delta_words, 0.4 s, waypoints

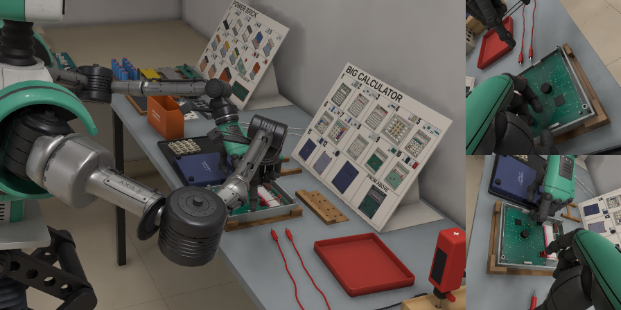R 82 710 1259, -1 100 0, 5 0 100, 63, tips 15 -7 124, 15 99 125, 6 44 75, -10 40 66, -21 39 60. L 33 770 1428, -1 100 1, -52 -2 86, 13, tips 17 -27 107, 17 -67 108, 6 -44 74, -10 -40 66, -22 -39 60. Base. Camera 1618, 2 44 90, 100 -5 0

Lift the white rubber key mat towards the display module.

R right 7 down 33 away 42 ccw 15 close 31t500521486i501477483m500500500r500500501l501500500 L down 6 close 7t500496500i501508500m500500500r500499500l500500500 B500500500
